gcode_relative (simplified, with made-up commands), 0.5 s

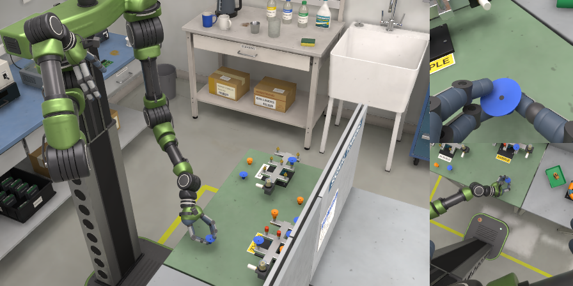R 234 -232 1604, 32 22 -92, 47 -88 -5, 126, tips 0 -75 146, 12 74 147, -12 74 147. L 505 -94 902, 80 -24 -54, -43 -86 -26, 12, tips 0 17 145, 12 -16 146, -12 -8 146. Base. Camera 1125 -1133 2285, -39 70 -61, 88 47 -3

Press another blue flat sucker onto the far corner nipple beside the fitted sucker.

T1 G91 G1 X-0.3 Y0.3 Z0.1
T2 G91 G1 X24.9 Y102.4 Z44.0 A1.0 B-1.0 C2.0 S0.0
T2 M100 (thumb) 0.0 -2.5 -1.0
T2 M100 (index) 0.0 2.6 -0.8
T2 M100 (middle) 0.0 2.9 -1.5
